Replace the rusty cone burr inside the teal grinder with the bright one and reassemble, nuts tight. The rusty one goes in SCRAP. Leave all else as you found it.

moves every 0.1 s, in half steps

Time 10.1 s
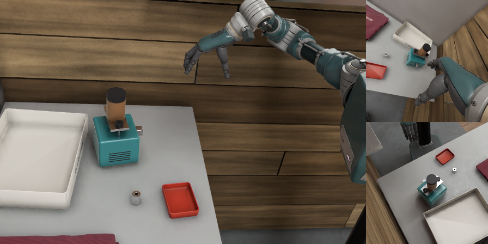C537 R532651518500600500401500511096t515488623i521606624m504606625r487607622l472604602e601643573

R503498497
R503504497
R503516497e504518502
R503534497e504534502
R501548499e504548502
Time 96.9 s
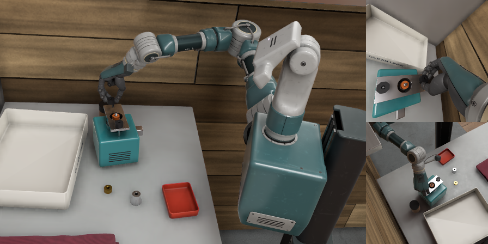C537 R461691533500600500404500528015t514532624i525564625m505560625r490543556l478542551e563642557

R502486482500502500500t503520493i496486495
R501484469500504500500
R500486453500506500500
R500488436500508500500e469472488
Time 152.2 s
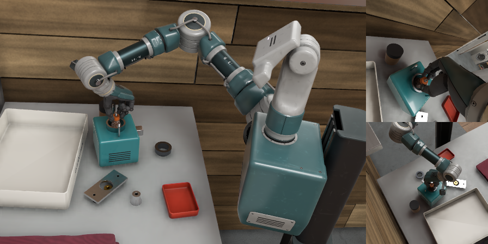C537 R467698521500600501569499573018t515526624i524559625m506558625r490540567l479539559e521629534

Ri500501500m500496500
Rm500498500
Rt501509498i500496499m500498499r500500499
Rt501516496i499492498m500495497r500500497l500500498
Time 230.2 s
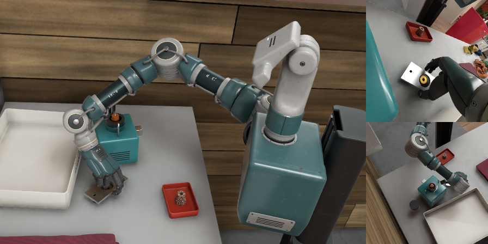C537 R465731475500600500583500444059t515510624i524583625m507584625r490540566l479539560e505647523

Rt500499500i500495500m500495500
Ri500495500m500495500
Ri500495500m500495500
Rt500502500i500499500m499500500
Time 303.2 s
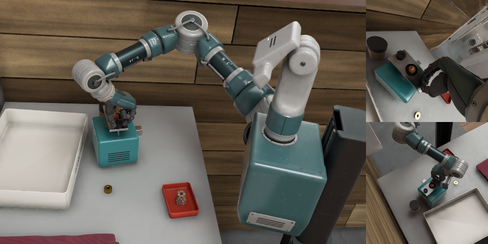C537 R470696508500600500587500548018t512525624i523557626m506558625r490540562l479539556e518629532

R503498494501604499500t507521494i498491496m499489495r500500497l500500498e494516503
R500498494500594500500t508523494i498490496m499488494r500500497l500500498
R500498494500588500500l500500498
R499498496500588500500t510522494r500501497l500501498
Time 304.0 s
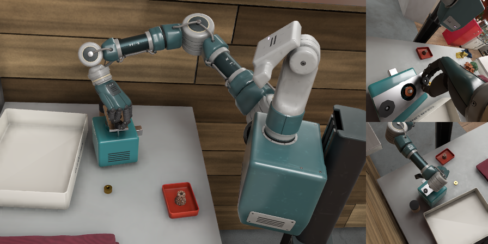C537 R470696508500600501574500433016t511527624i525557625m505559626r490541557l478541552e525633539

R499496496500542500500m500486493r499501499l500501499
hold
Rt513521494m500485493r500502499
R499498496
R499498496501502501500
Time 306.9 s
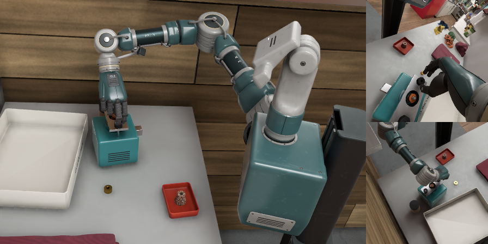C537 R469690508500600500533500405030t515524624i524570625m507569625r490539565l479540557e536634547

R497458514500450500500l500500502
R494474522500424500500e443490460
R491488528501406501500e433494453
R491498534501394501500e436494450
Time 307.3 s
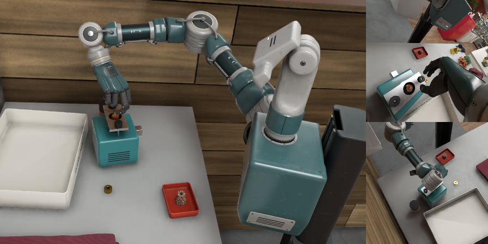C537 R467684513499600500578501437030t515524624i524570625m507569625r490540566l478540559e527632540

R492502535500388500500e445472442
R493502537500386500500e459446437
R493500537501386501500e477444447
R495498535501386501500e495462472
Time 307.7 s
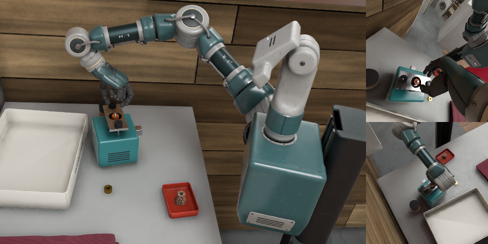C537 R466684519499600500600501500030t515524624i524570625m507569625r490540566l478540559e519624529

R493500537501386501500e510478496
R492500538501386501500e522484512
R491500537500386503500e536484524
R492500532500388503500e547488532
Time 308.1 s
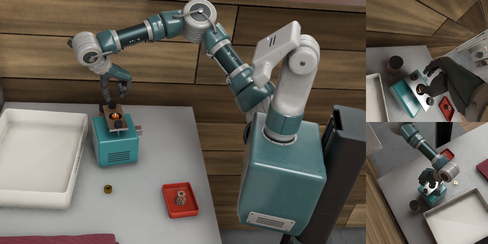C537 R463684528500600499564501576030t515524624i524570625m507569625r490540566l478540559e523619531

R494500531501394501500e554492540
R494504525501412501500e551500539
R495510518500430500500e543516539
R498516510500454500500e529526533
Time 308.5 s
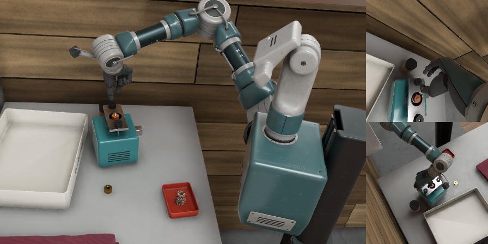C537 R462686533500600500513500599030t515524624i524570625m507569625r490540566l478540559e533619538

R500518506500476500500e516528526
R500514500500490503500
R500508497
R503502497
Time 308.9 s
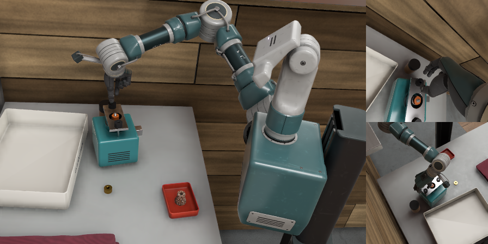C537 R462688534500600500505500600030t515524624i524570625m507569625r490540566l478540559e536623542

hold
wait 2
R501502499
R500506497
R501516499
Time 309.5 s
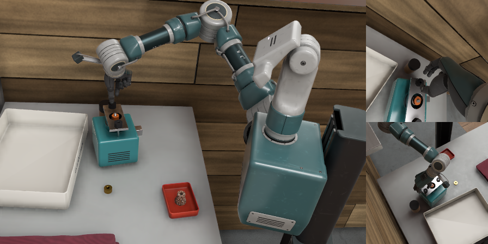C537 R462689534500600500505500600030t515524624i524570625m507569625r490540566l478540559e535623542

R500524497
R501528499
R503524497t500503500i500497500m500498500
R503516497t500501500i500495500m500495500
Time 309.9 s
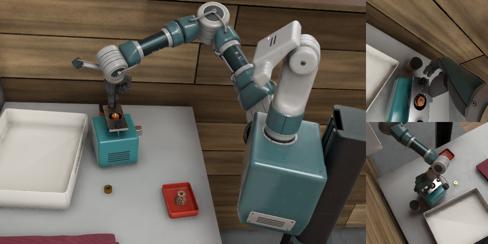C537 R462694534500600500505501600031t515523625i524569625m507569625r490540566l478540559e534625542

Rt500501500i500495500e497516506
Ri500495500m500495500
R501500499i500495500m500495500
Ri500495500m500495500
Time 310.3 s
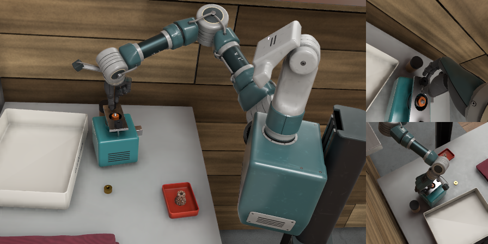C537 R462695534500600499505501600026t515523625i524563626m507563625r490540566l478540559e534627543

Ri500494500m500495500
Ri500494500m500495500
Ri500499499m500495500
Ri500500499m500495500
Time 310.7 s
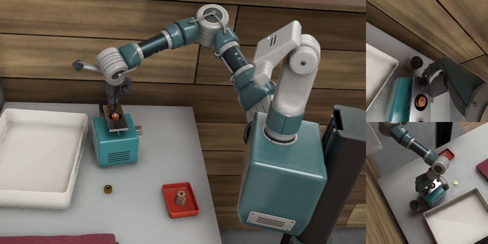C537 R462695534500600500505500600020t515522625i524558626m507557626r490540566l478540559e534627543

Rt501509499i499495499m500498499
Rt502518496i498491498m499495497r500500497l501500498
Rt502521495i498489497m499494496
R501500499500508500500t502519495m499493496r500500497l501500497
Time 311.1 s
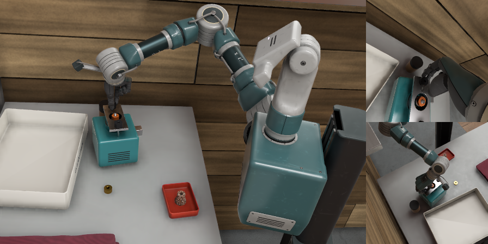C537 R462695534500600500505500600018t514524625i524558626m506556625r490540564l479540558e534627543

R504500499501548499500t502520495i498488496m500492496r500500497
R506500497501590499500r500500497l500500498
R504500496501616499500t504522494m499492496r500500497l500500498
R504500496501620499500t507522494m499490495r500500497l500500498
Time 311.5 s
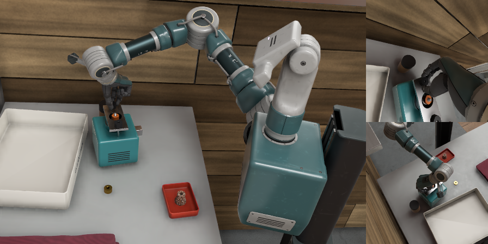C537 R462695534499600500553500585015t508526624i525556626m507557625r490540561l479540555e525628538

R503498494501622499500t512524494i497489496m499489495l500501498e450526468
R503498494500620497500t514524493i496488495m499488494r500501497l500501498
R502498496500610500500t516524493l500501498e468516478
R502498496500598500500l500501498
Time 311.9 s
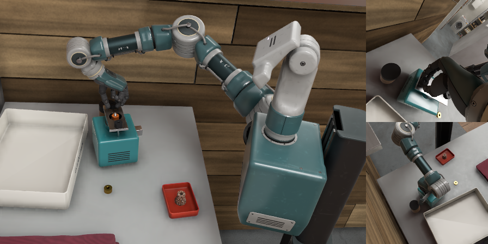C537 R463695533500600500598500521014t506527624i524556626m506557625r490541558l478541552e517633533

R500496497501590501500t518523493r500501499e489510494
R500498497500588500500
R497498497500588500500t519523493i496486494r499501499
R497498497500590500500
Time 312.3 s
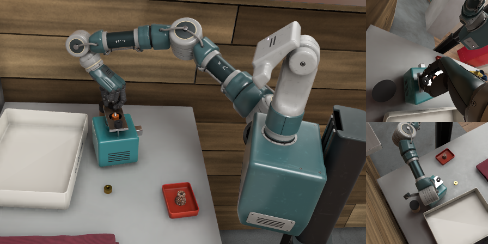C537 R463695532500600501595500469015t507527624i524556626m505558625r490541557l478541551e517635533

R497498494500590500500
R497496494500584500500t516523493m500484493r500502499
R497496494501556501500
R497498497
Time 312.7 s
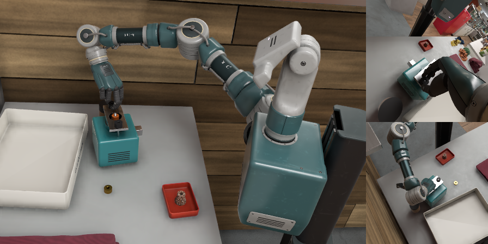C537 R462695532501600500561499421017t516526625i524557626m506559626r490543556l478542551e522637538

R499498499500506503500
Rt506523493m499484492
hold
R499498499501516501500t504523493
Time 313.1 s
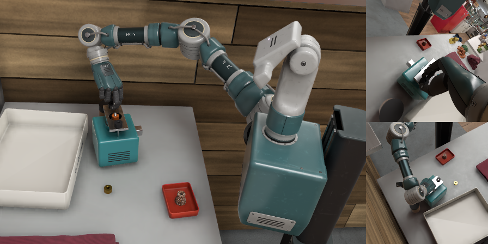C537 R462695532501600500559499420016t518527625i524557626m506559626r490543556l478542551e523637539

R496498498501542501500
R496498498501564501500
R496498498501572501500e558512541
R494496497501560501500
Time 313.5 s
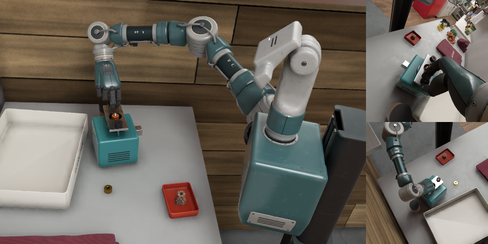C537 R463695532502600500528500404015t518528625i523555625m506560626r490543556l478542551e530638544

R493496498501534504500t504521493i498488495m499482491e531514523
hold
Rt503520493i498490496
hold
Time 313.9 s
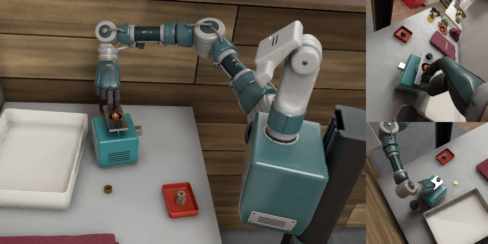C537 R463696532502600500514500401014t518528624i525554625m505560627r490543556l478542551e534639547

R493496498500500503500t501516496i497493497m500485493
R493496498500492503500t501505499i499497499m500495498
R493496498501484504500t500499500i500501500m500501500
Rt500499500i500501500
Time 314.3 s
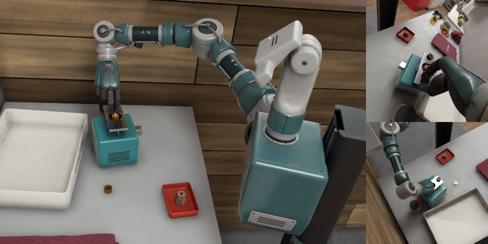C537 R462695532501600500520500402018t519527624i525557626m506562627r490543556l478542551e533640547

Rt500498500i500501500m500501500
R496498496501498501500t500498500i499500499m500502500
R499498499t499495500i499504499m500507500r500499501l500499501
Rt497493500i500510499m500508499r500499502l501498503
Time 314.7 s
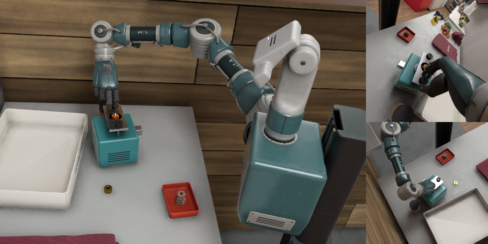C537 R461695532501600500521500402027t518523625i525562626m506566627r490543556l478541551e532639546

Rt496495500i499511499m500505499r500498506l501498505
Rt497500500i498508500r500499504
Rt499504500i498502500r500498506
R506498497t500505500i499499500m501500499r500499505l500500502
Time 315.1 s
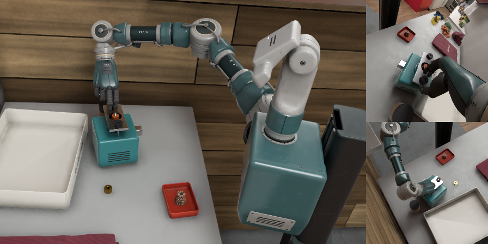C537 R461695532500600500521500402033t515522625i523571625m506569626r490540563l479539556e532639546

Ri500498500
Rl500500502
Rr500500501
Rl500500502
hold
R503496497
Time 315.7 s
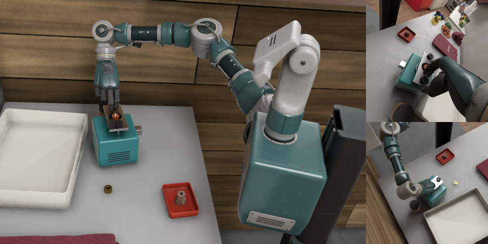C537 R462695532500600500521500402030t515524625i524569625m507569625r490540566l478539559e533639546

R503490497
R502478496500498500500t500498500i500503500m500502500l501500500
R502464496500496500500
R500458489500482500500i500502500
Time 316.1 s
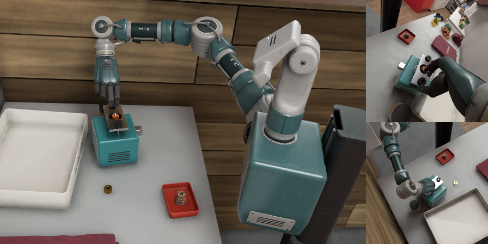C537 R462690532500600500523500403034t515522625i524572625m507571625r490540566l479539559e532638546

R503464480501464501500
R504478466501438501500
R504488455500416500500
R504496446500400500500
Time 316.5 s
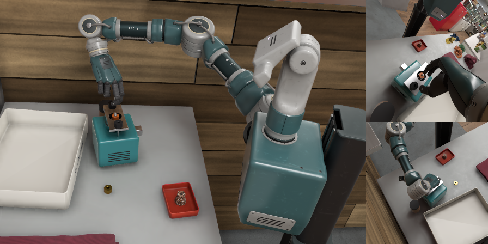C537 R462686525500600500564500423035t515522625i524572625m507571625r490540566l479539559e525636540

R504500444500392500500e443478443
R507500444500390500500e453454437
R507498444500390500500e465444437
R507498444499390501500e474456450
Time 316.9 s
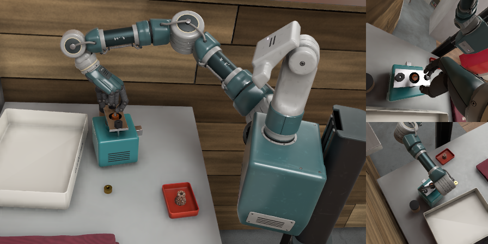C537 R463686516500600501598501479035t515522625i524572625m507571625r490540566l479539559e516628529

R507500444499388501500e484468463
R507500444499388501500e491476473
R506498442500390500500e496476479
R506500442500390500500e502476484
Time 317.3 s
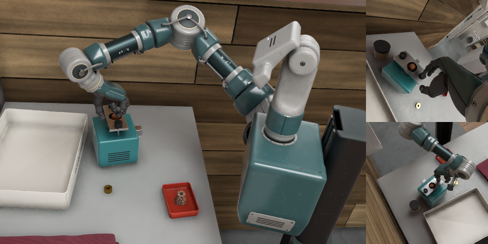C537 R464686503500600500579500561035t515522625i524572625m507571625r490540566l479539559e514622523

R504500444499390501500e507476490
R504514444497390500500
R506530442499390501500
R507558444499390501500
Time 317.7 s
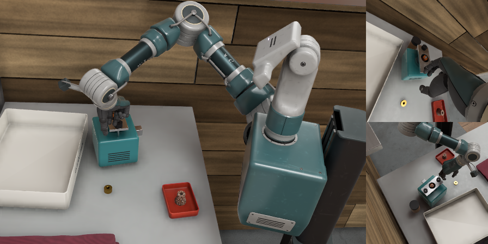C537 R464691492500600500514500599035t515522625i524572625m507571625r490540566l479539559e516619522

R507580444499390501500e500522517
R507598444499392501500e495530518
R507604444499394501500e492538518
R507602449499404501500e492546521
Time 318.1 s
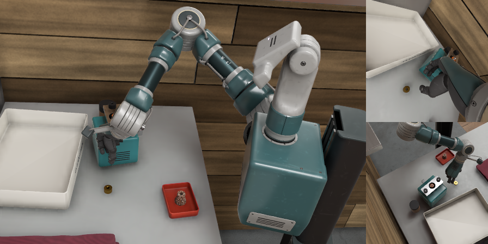C537 R465710482500600500443500582035t515522625i524572625m507571625r490540566l479539559e515624526

R507592461497420500500e492550518
R505576470499444501500e494560525
R503556483499466501500e497558523
R502536490499484501500e498540516
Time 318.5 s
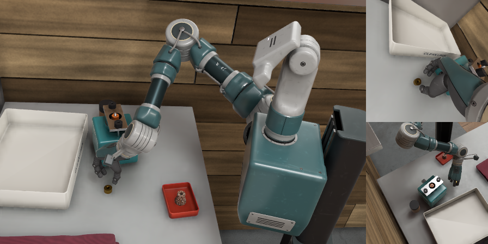C537 R465723477500600500419500558035t515522625i524572625m507571625r490540566l479539559e513635529

R500518497
R501508499
hold
R501500499500500500500
hold
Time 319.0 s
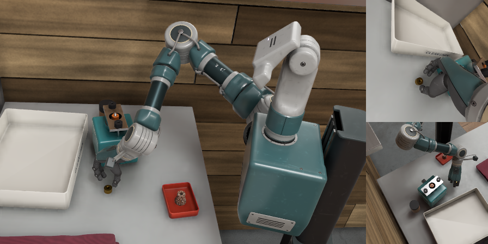C537 R465726476500600499417501556035t515522625i524572625m507571625r490540566l479539559e513637530

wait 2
R499498499
R497498497
R497498497
hold
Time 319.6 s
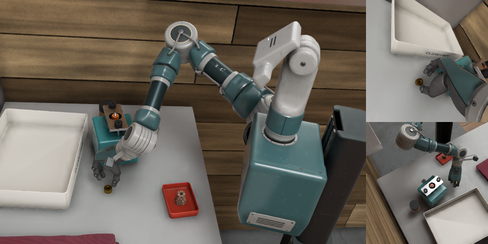C537 R465726476500600499417501556035t515522625i524572625m507571625r490540566l479539559e513637530

hold
hold
R500504497
R499510496
R499520496
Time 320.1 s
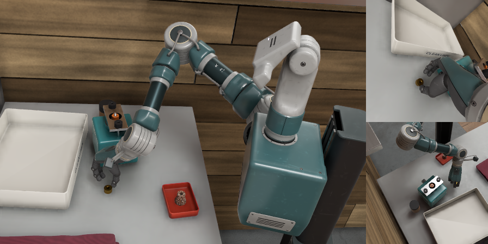C537 R464727476500600499417501556035t515522625i524572625m507571625r490540566l479539559e513637529

R502526496
R503530497
R501526499t500504500i500498500m500498500
R501518499t500506500i500495500m500495500
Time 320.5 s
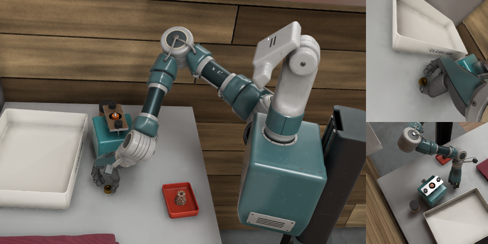C537 R464732476500600499417501556034t515522625i524572625m507571625r490540566l479539559e511641529

R501508499t500506500
Rt500506500i500495500m500495500
Rt500505500i500495500m500495500
Rt500505500i500495500m500495500
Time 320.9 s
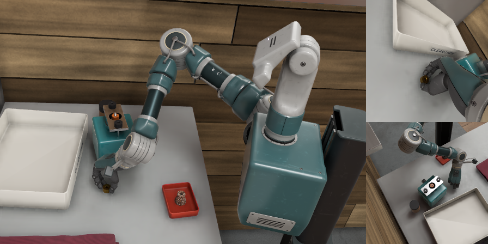C537 R464733476500600499417501556021t516529625i524565625m507565625r490540566l479539559e511642529

Rt499500499i500495500m499500500
Rt500506498i500498499m499498499
Rt501515495i499495498m499494497r500500498l500500498
Rt502520494i499493498m500492497r500500497
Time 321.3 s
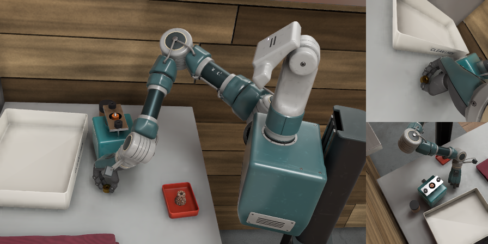C537 R464733476500600499417501556018t515531624i524564625m506564625r490540566l479539559e511642529

Rt502517495i499492498m500492497l501500497
Rr500500497
Ri498491497r500500497l501501498
Rr500500497l500500498
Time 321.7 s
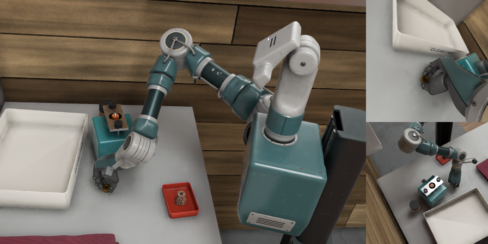C537 R464733476500600499417501556016t515532624i524563625m506564625r490540562l479539556e511642529

hold
R500496497r500500497l500500498
R500488497
R500476497
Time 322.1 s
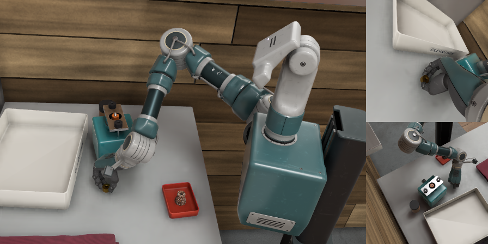C537 R464733476500600499417501556016t515532624i524563625m506563625r490540559l479540554e511641529

R501460499r500501498l500501498
R501444499
R501428499
R501418499r499501499l500501499
